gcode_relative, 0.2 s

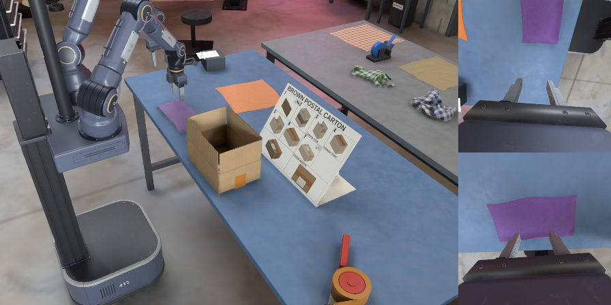R 464 46 112, 0 0 -100, 2 -100 0, 60. L 474 264 183, 0 0 -100, -100 -1 0, 51. Base. Camera -181 -1525 1083, 40 68 -61, 87 -50 1

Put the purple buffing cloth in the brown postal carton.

G4 P0
